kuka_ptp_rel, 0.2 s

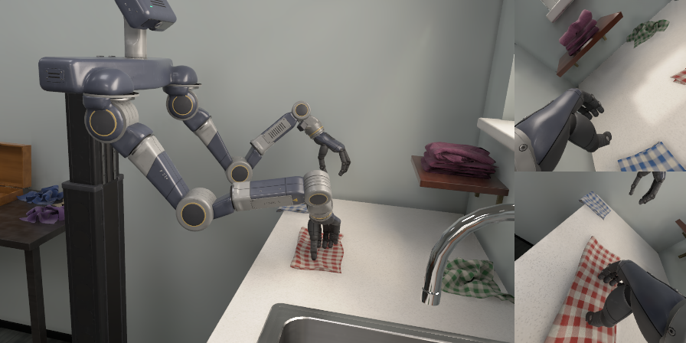R joints -8 49 -1 52 36 -89 -73, 586 -22 925, 4 0 -100, 10 100 0, 68, tips 15 5 124, 21 88 125, 4 88 125, -12 89 122, -27 88 109. L joints 24 44 1 87 19 -93 -22, 582 356 1053, 9 -1 -100, -99 8 -9, 39, tips 15 -20 124, 21 -74 125, 4 -74 125, -13 -75 122, -28 -77 109. Torso joints 646. Base. Camera 690 -1188 1442, -23 94 -25, 97 25 5

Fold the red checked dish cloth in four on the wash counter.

R: PTP_REL {A1 -0.71, A2 -0.63, A3 -0.12, A4 1.08, A5 -0.89, A6 0.90, A7 2.43}
R: GRIP(68.7)
R: SET_thumb({thumb_x 1.0, thumb_y 0.7, thumb_z 1.0})
